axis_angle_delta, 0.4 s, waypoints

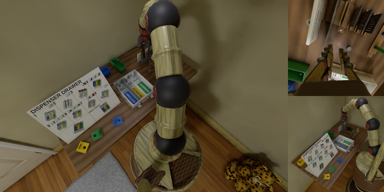R 591 -364 114, -2 1 -100, -93 -38 1, 16. Base. Camera 28 143 857, 36 -32 -87, -66 -75 0

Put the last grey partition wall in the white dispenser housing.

position: 4.0 -8.0 0.3; rotation: -0.03 -0.01 -1.00 21.8
base: 0.0 0.0 0.0
